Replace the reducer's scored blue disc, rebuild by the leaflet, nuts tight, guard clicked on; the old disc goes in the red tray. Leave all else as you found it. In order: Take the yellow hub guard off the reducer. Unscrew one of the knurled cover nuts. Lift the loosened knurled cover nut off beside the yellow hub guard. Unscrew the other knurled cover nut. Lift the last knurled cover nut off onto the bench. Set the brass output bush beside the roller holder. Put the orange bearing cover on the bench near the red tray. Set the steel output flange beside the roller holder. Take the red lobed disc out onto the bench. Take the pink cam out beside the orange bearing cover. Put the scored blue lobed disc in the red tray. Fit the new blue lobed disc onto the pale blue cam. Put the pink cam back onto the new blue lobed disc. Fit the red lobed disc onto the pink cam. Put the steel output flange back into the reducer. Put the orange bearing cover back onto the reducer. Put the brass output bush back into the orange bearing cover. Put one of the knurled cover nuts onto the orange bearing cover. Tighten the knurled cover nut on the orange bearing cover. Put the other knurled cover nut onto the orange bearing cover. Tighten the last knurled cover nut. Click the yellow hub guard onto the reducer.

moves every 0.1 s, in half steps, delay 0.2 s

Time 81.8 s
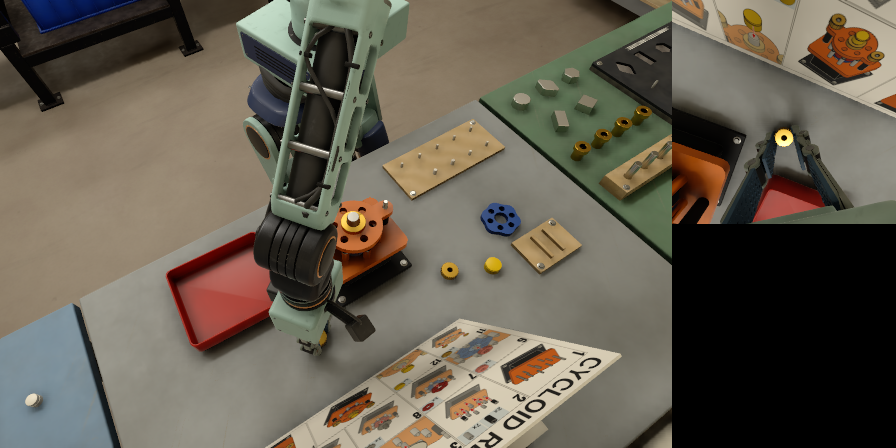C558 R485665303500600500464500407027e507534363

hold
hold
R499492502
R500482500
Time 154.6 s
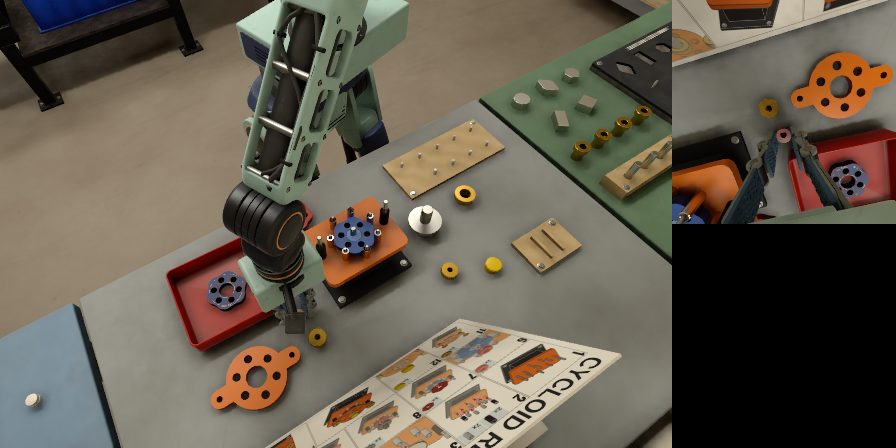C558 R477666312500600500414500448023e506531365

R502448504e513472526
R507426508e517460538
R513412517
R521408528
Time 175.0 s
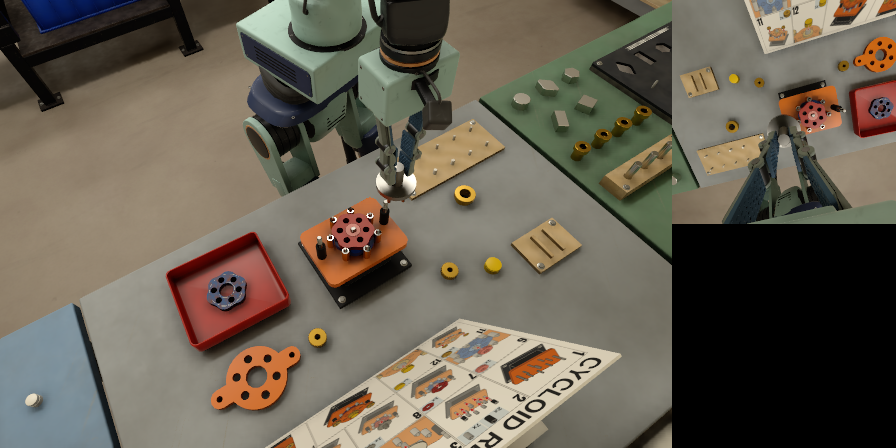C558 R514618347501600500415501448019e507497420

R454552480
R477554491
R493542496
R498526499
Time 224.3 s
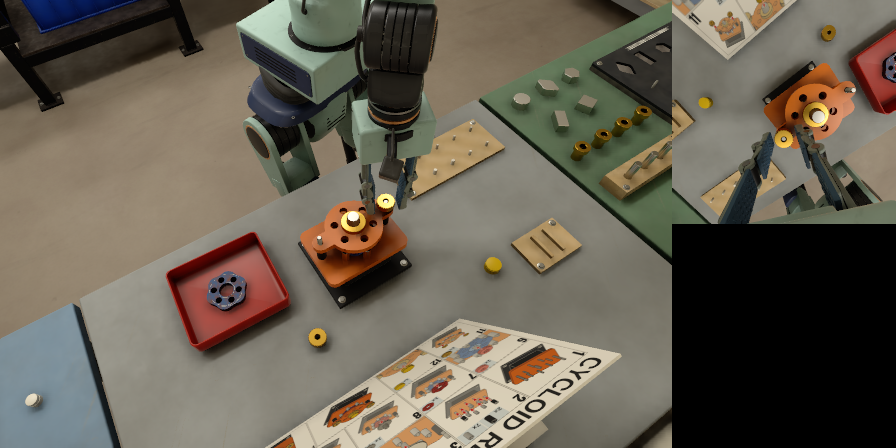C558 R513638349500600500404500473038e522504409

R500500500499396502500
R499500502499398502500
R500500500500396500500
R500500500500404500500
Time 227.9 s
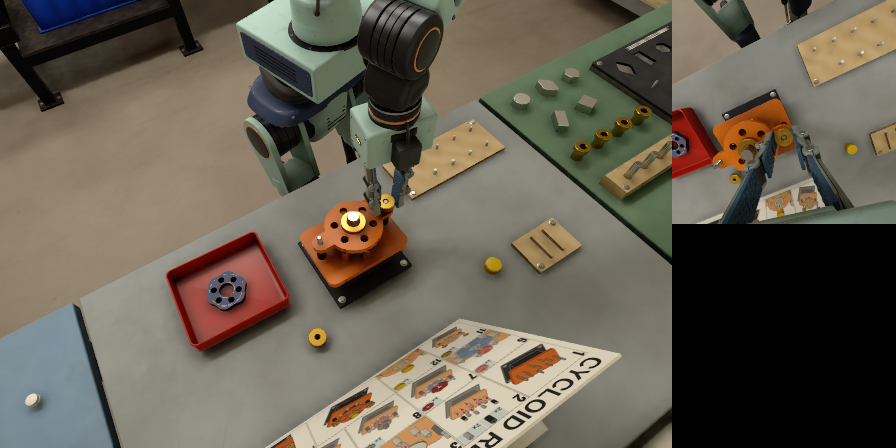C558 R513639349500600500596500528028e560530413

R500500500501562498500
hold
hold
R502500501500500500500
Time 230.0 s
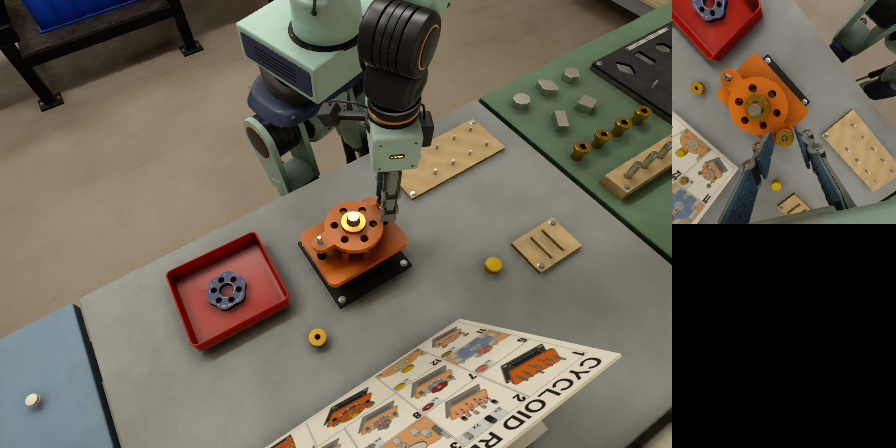C558 R513639349500600500484500599038e544516412

R500500500500396500500
R500498500500394500500e456478493
R500498500499396502500
R500500500499398502500
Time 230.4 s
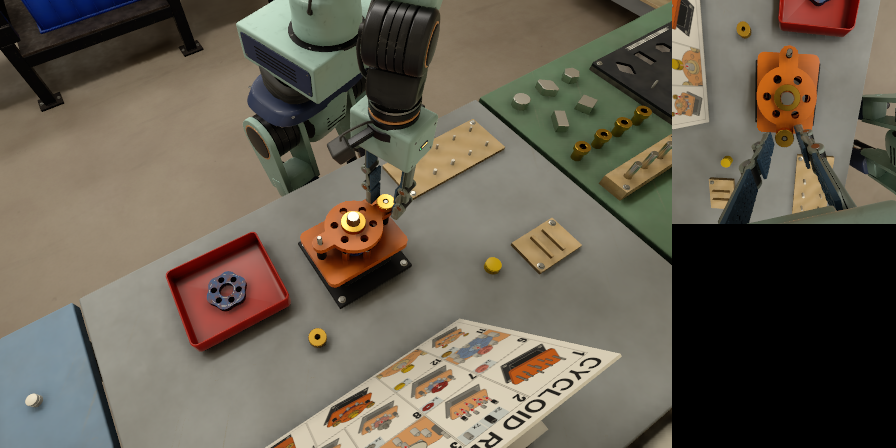C558 R513639349500600500417500556038e533509410

R500500500500396500500
R498500499500396500500
R500498500499396502500
R500498500499396502500e474492497
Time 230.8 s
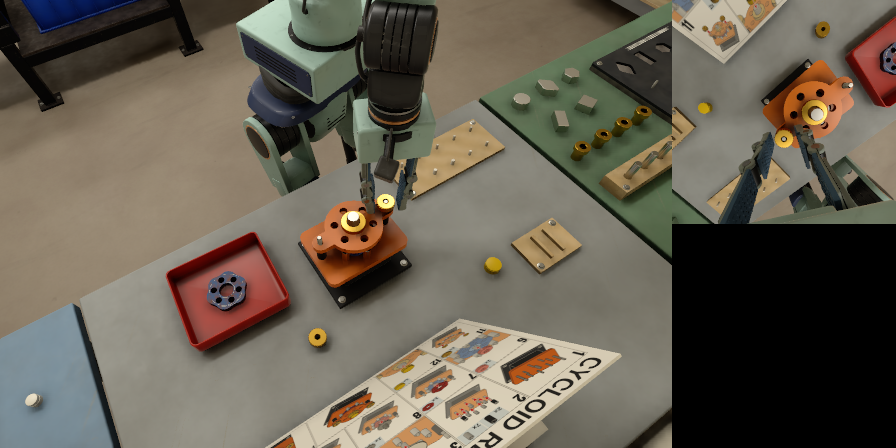C558 R514639349500600500402500480038e524505409

R500500500500398500500
R500500500500396500500
R498500499499396502500
R500500500499396502500
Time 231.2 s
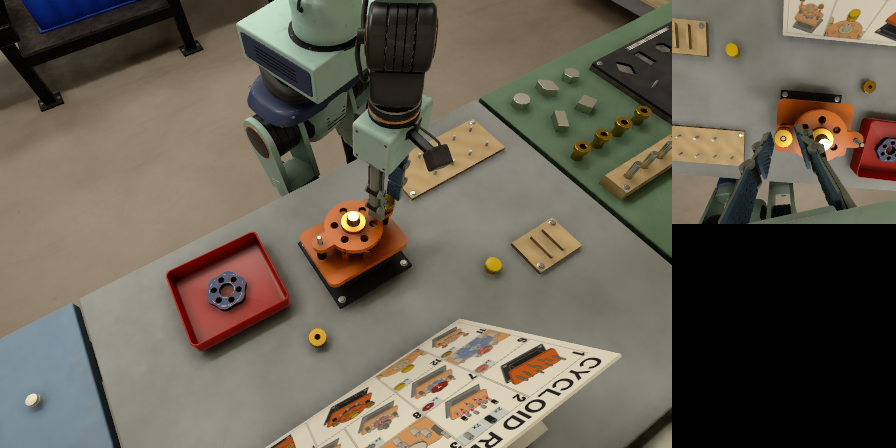C558 R514639349500600500446500416038e517503408

R502500501500394500500
R500498500500396500500
R498498499499402502500
R500500500499440502500
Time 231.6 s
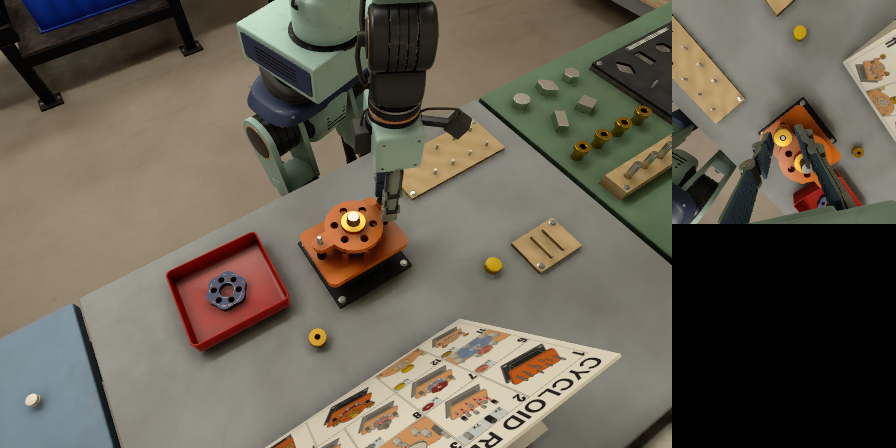C558 R514639349500600500524500403038e511501406

R502500501500480500500
R500500500
hold
R500500500500502500462
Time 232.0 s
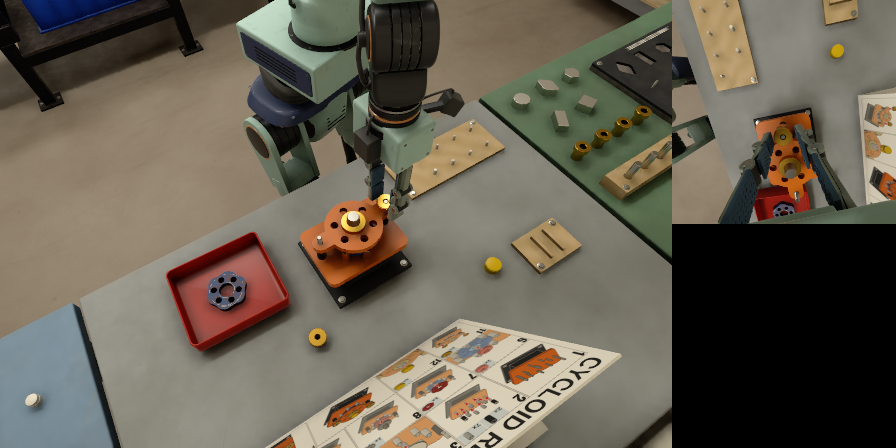C558 R513638349500600500557500418038e508501406

R500500500500508500500
R500500500500520500500
R501500498500554500500e519502504
R501500498501588498500
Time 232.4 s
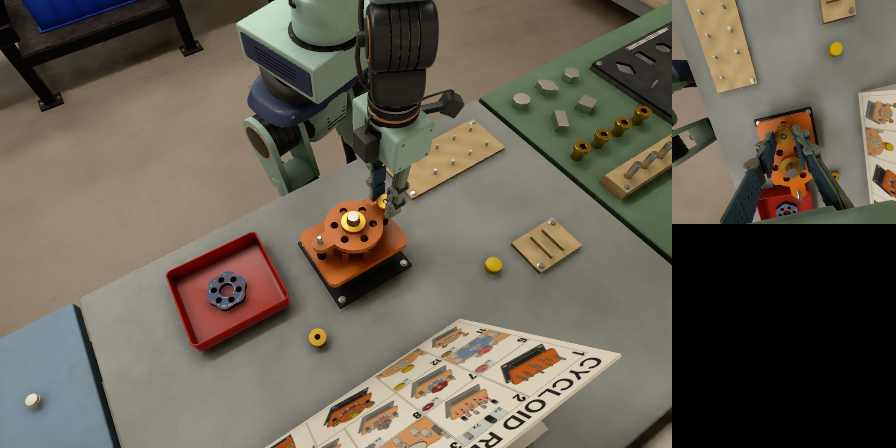C558 R513638349500600500553500415029e508501406

R503500499501602498500
R504502498500604500500
R502502497500604500500
R502502497501604498500e529508505
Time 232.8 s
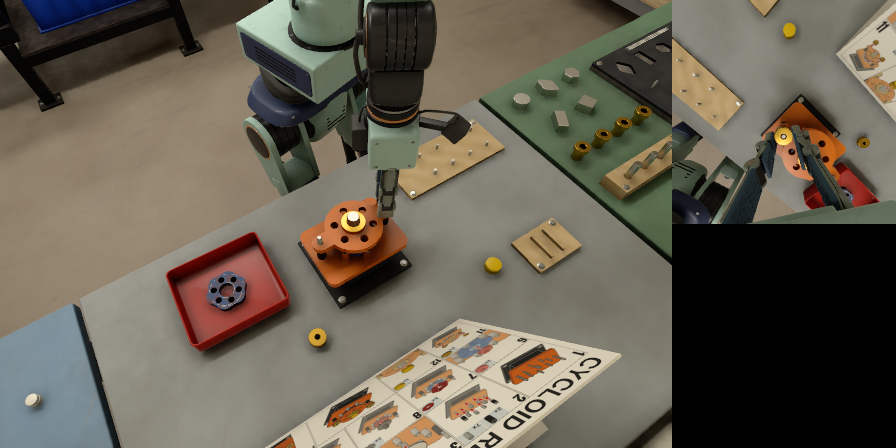C558 R513638349500600500491500400028e512502407

R502502497499606497500
R503502495498604499500
R501502494500604500500
R501502494501606498500e539512504
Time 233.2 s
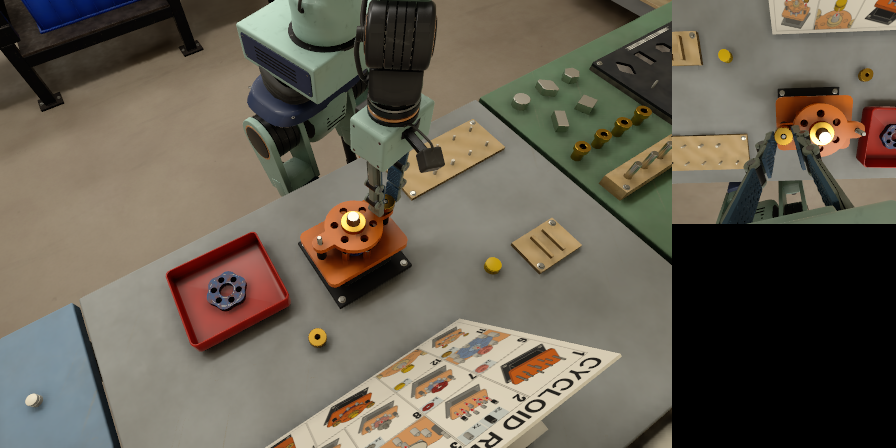C558 R513638349500600500423500436028e518503408

R501502494499606497500
R501502494498606499500
R499502495498606499500
R499502495498604499500e548522505
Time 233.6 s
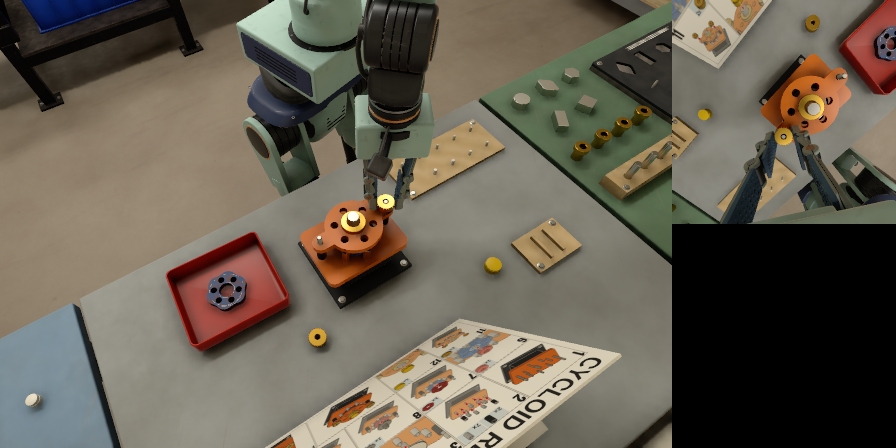C558 R514638349500600501401500511028e525505409

R499502495500604500500
R499502495500604500500
R498502496500606500500
R498502496500606500500
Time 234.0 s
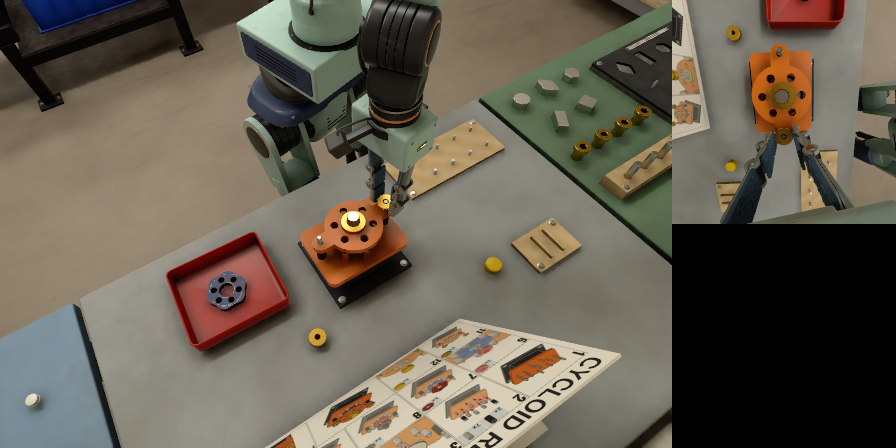C558 R514638349500600501438500579028e535510411

R498502496499604502500e554540506
R497502498502604501500
R497502498502606501500
R497502498500606500500e551546504
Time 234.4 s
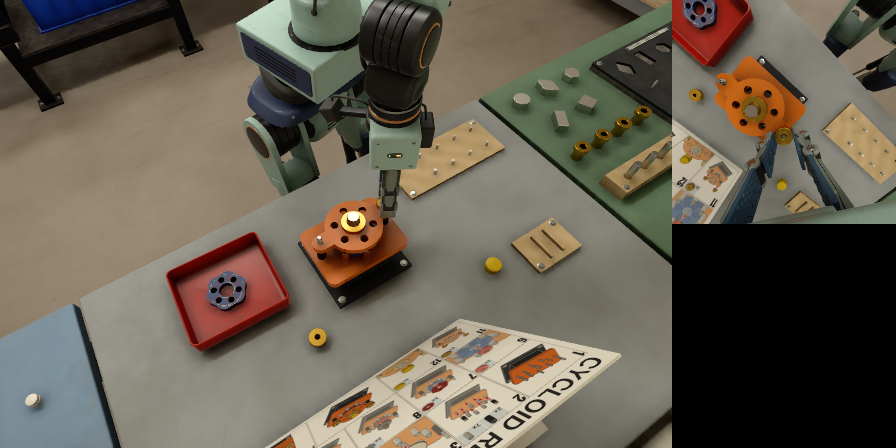C558 R514638349501600500512500599028e545516412

R498502499500608500500
R498502499500608500500
R500502500500608500500
R501502498499598502500e536546505
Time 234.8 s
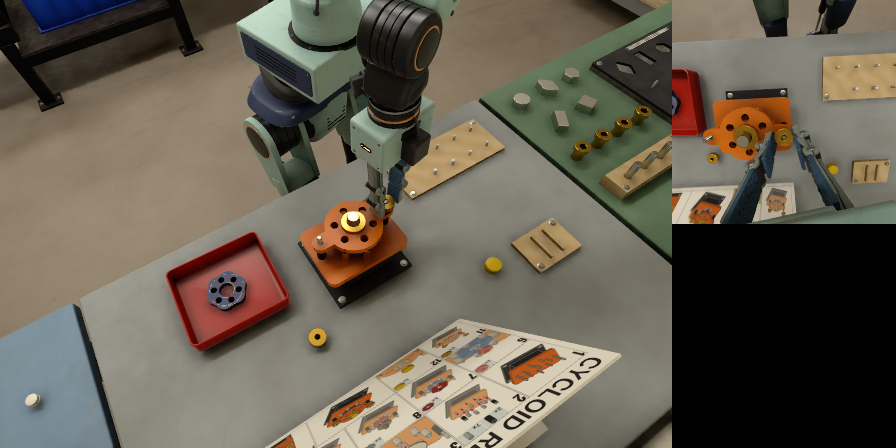C558 R513638349501600500580499561028e555525413

R500502500502560501500
R500502500502524501500
R500502500500506500500
hold
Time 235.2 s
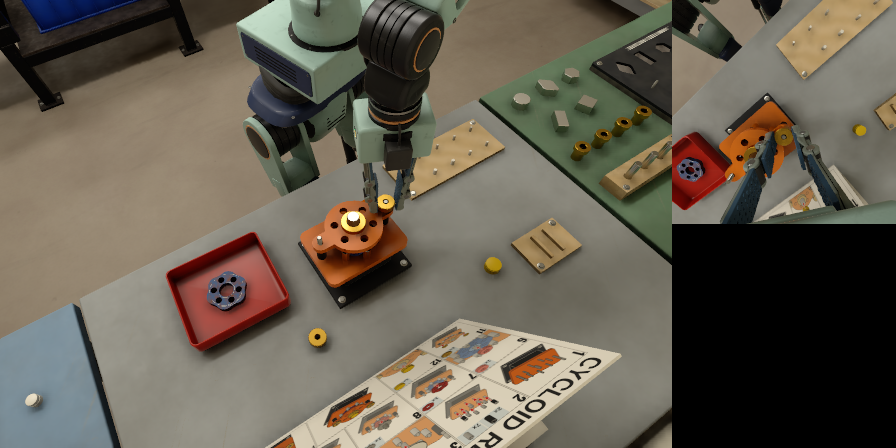C558 R513639349500600500600500509028e562533413

R500502500500502500514
hold
hold
hold
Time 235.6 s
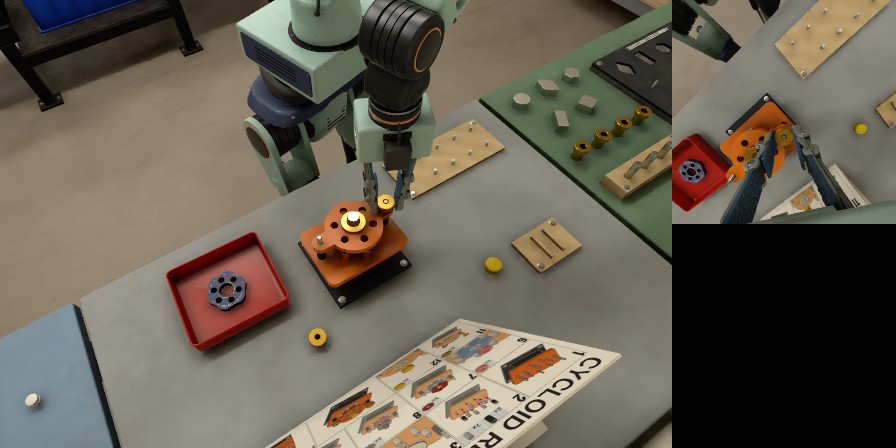C558 R513639349500600500600500508031e562533413

R500498500
R500490500
R499476502
R499452502
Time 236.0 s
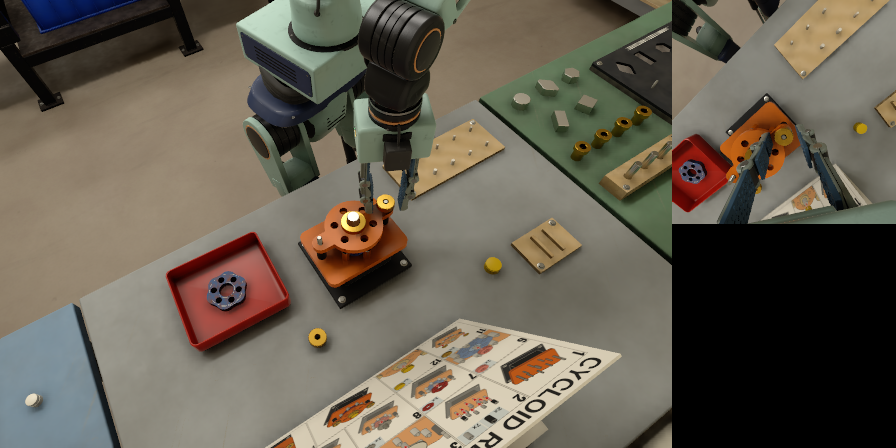C558 R513638349500600500600500507042e562533413

R497430498500498500500
R490416494500494500500
R478410490500488500500e478470510
R468410484502482501500
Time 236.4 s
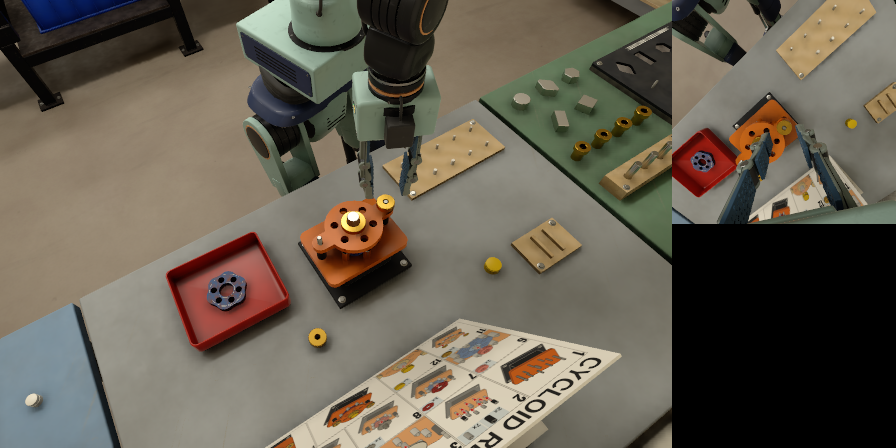C558 R513626348500600500600500509042e560529417

R461416480502476501500
R457426478500474500500
R459438479500476500500
R469456482500482500500
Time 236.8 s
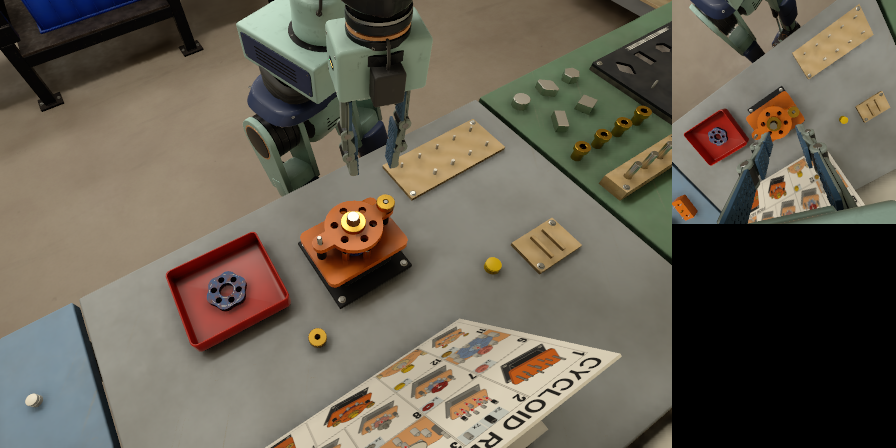C558 R506607344500600500597500524042e554522418

R481474489500490500500
R493490496502496501500
R498496499
hold
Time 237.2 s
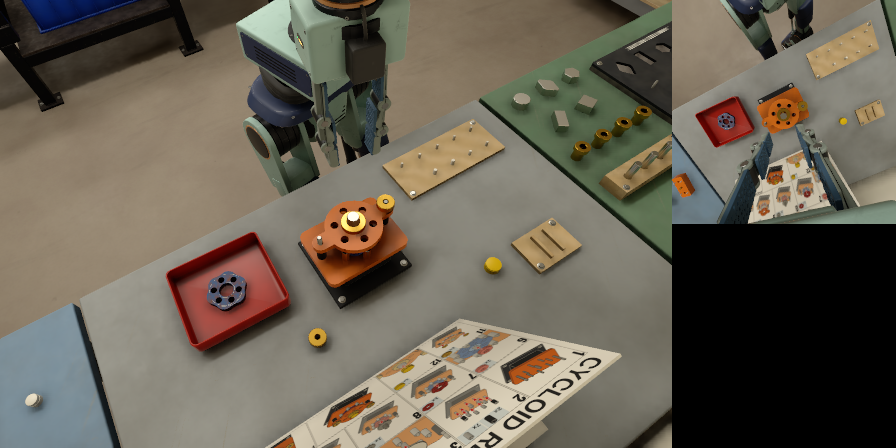C558 R500598341500600500594500534042e547516416

hold
hold
R497504501500498500500
R494510503503496499500
R488516505507494500500e481492485
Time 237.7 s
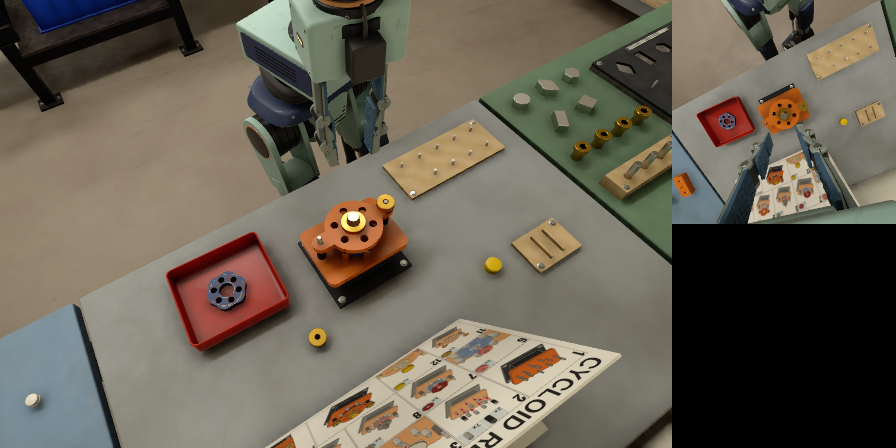C558 R500598341500600500594500535042e547516415

R484520504510492499500e473486480
R481522505513488498500e466484475
R479524509513484498500e459480474
R477526508514480496500e452478475
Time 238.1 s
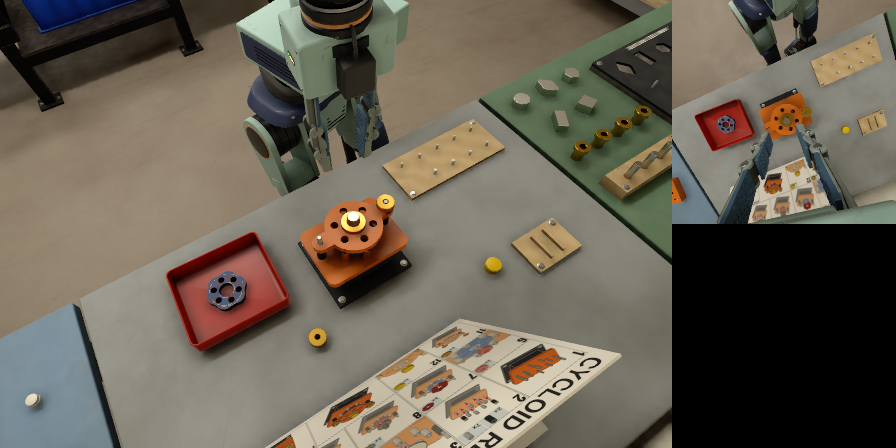C558 R497602342500600506592497540042e543515412

R477524508512478495500e445476475
R476520505510474494500e439476478
R480514502508472493500e434474483
R480510498505468491500e430474489
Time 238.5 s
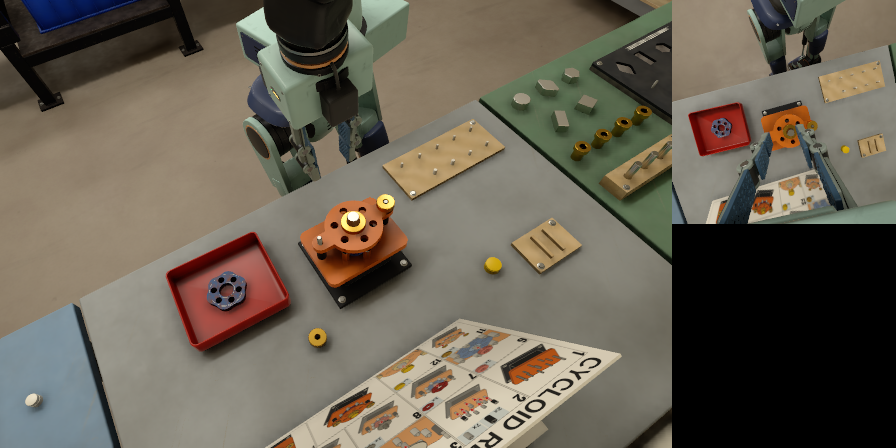C558 R492608344502599517584489553042e533510406

R483504493502466492500e429474498
R489498491498466492500e429474507
R496494491495466493500e434476515
R502490492492468493500e438478519
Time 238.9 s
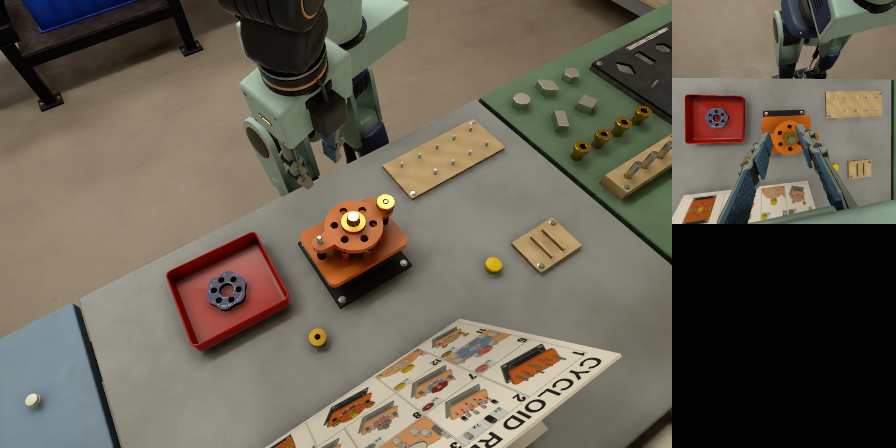C558 R488610343503598522567482572042e517505403

R508488493492470493500e447480525
R515488497492470493500e453484526
R522490499491472495500e460486530
R525488501490474497500e466488531
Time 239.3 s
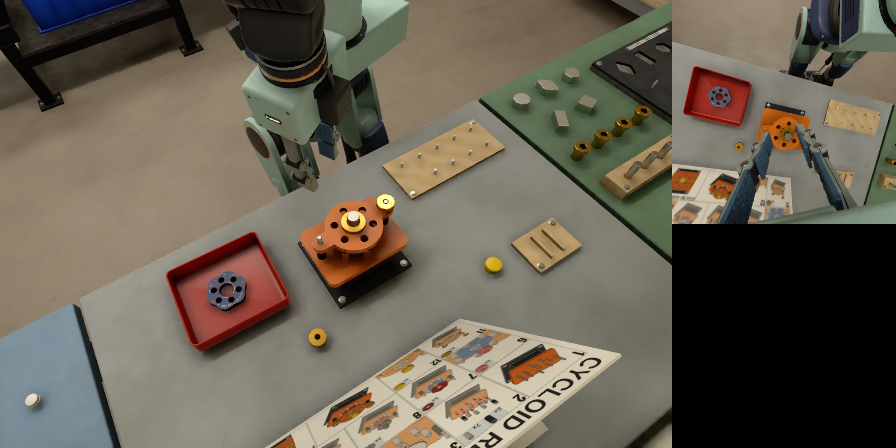C558 R490607342504598518547483587042e504500406

R525484501490476497500e473488531
R522480499489478498500e477490531
R519482499489480498500e482492531
R519482499490480501500e486494529
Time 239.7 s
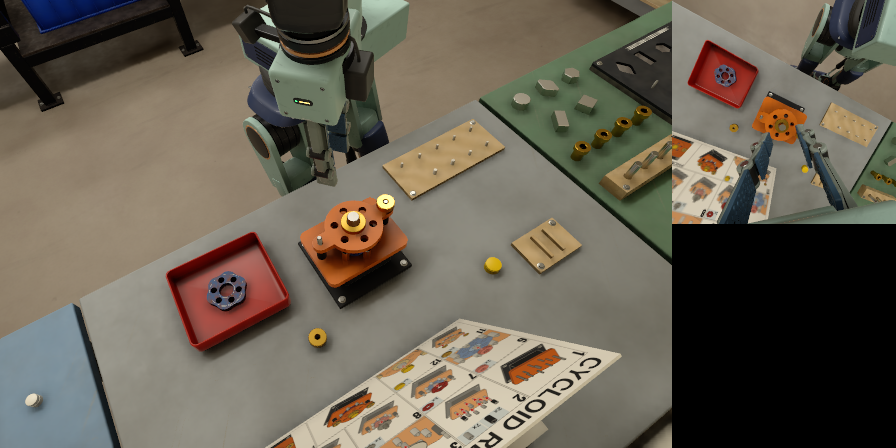C558 R495604342503599511528488595042e496497413

R517482498492482502500e489494526
R514484499492486502500e492496521
R510486499492488502500
R507488500495490501500
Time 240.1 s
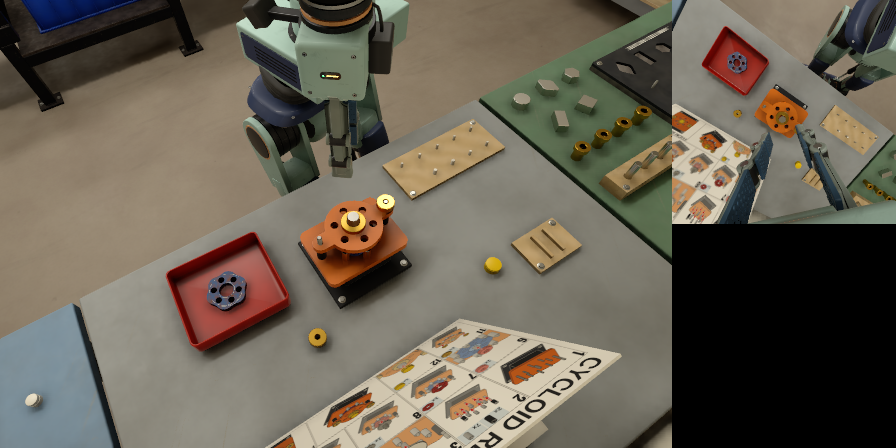C558 R499600341501600504514496599042e493496419

R507492500497494501500
hold
hold
R500502500500498500500
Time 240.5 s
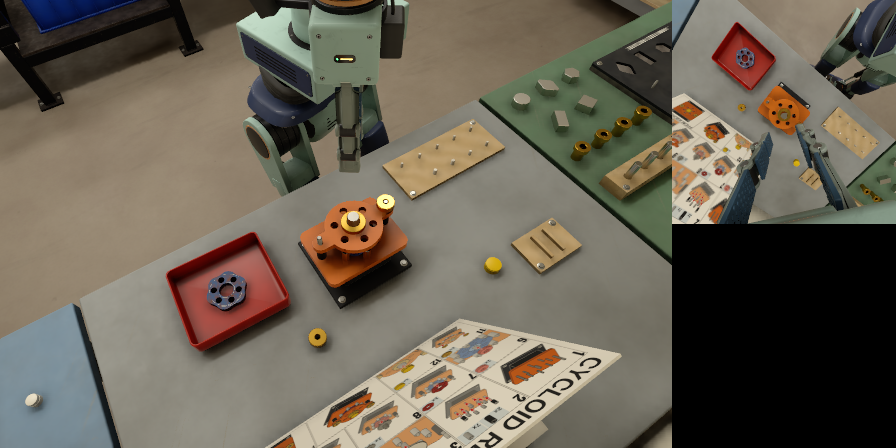C558 R500598341500600500508500600042e492495423

R498508492500492500500
R492518482500482500500
R484534463499464502500
R478550446499448502500
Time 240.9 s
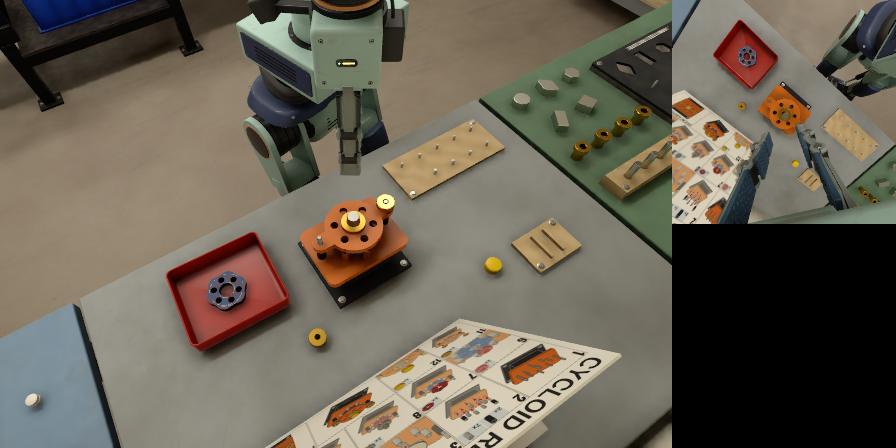C558 R500599340500600500503500600042e493495422

R472562433500436500500e493522417
R470570427500428500500
R467572425497426501500
R471572426497426501500
